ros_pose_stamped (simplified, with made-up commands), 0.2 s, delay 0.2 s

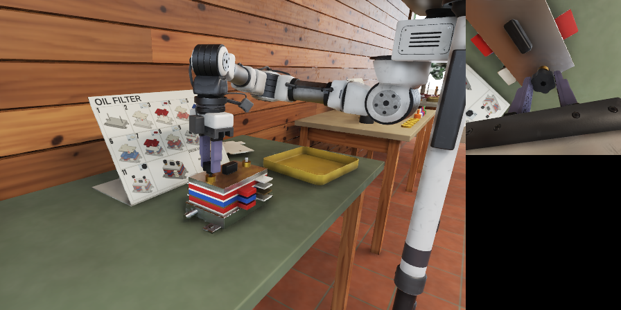R 523 364 133, 0 1 -100, -96 29 0, 35. Base. Camera 96 832 346, 59 -76 -29, -79 -62 2
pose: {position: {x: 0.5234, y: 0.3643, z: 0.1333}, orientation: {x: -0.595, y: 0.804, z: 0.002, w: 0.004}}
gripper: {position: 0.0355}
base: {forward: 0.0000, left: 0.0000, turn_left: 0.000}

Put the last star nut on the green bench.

pose: {position: {x: 0.4996, y: 0.3702, z: 0.1787}, orientation: {x: -0.411, y: 0.911, z: 0.001, w: 0.004}}
gripper: {position: 0.0246}
